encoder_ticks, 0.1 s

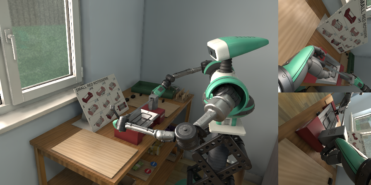R joints 61 83 -74 119 80 -36 -45, 458 -279 113, 39 -21 -90, 33 94 -7, 0, tips 15 41 124, 23 50 125, 6 50 125, -10 41 60, -21 41 54. L joints 52 49 -54 75 123 -53 48, 570 148 164, -17 -98 -9, -75 7 66, 60, tips 15 -7 125, 21 -82 126, 4 -82 125, -12 -82 122, -28 -84 110. Torso joints 291. Base. Camera 231 1252 789, 21 -91 -37, -97 -25 5
2739,2997,1205,3405,2953,1638,1541,0,15,41,124,23,50,125,6,50,125,-10,41,60,-21,41,54,2642,2606,1433,2900,3446,1443,2594,60,15,-7,125,21,-82,126,4,-82,125,-12,-82,122,-28,-84,110,291,0,0,2048

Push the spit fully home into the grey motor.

2750,2977,1209,3413,2902,1581,1591,0,15,45,123,23,49,124,6,47,124,-10,41,60,-21,41,54,2643,2603,1430,2905,3440,1441,2598,52,15,-5,125,21,-71,126,4,-71,125,-12,-71,122,-28,-74,110,291,0,0,2048
